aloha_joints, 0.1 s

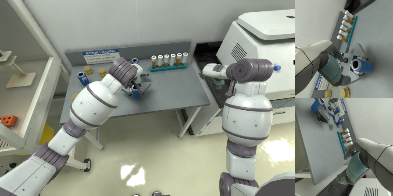R joints 20 14 15 126 27 -91 -48, 590 -363 966, 27 -33 -90, 77 63 0, 40, tips 22 17 153, 22 99 154, 9 54 93. L joints 40 21 -39 116 7 -85 4, 655 55 923, 23 33 -92, -84 55 -2, 38, tips 22 -18 153, 22 -98 154, 9 -54 88. Torso joints 534. Base. Camera 142 -6 1500, 56 -4 -83, -6 -100 0
[0.693, 0.373, -0.684, 2.020, 0.119, -1.490, 0.066, 0.32, 0.022, -0.018, 0.153, 0.022, -0.098, 0.154, 0.009, -0.054, 0.088, 0.357, 0.251, 0.261, 2.197, 0.475, -1.593, -0.844, 0.34, 0.022, 0.017, 0.153, 0.022, 0.099, 0.154, 0.009, 0.054, 0.093, 0.534, 0.000, 0.000, 0.000]

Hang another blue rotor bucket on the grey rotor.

[0.701, 0.429, -0.617, 1.997, 0.163, -1.473, 0.050, 0.34, 0.022, -0.016, 0.153, 0.022, -0.100, 0.154, 0.009, -0.055, 0.092, 0.357, 0.251, 0.262, 2.197, 0.476, -1.593, -0.844, 0.34, 0.022, 0.016, 0.153, 0.022, 0.100, 0.154, 0.008, 0.054, 0.093, 0.534, 0.000, 0.000, 0.000]
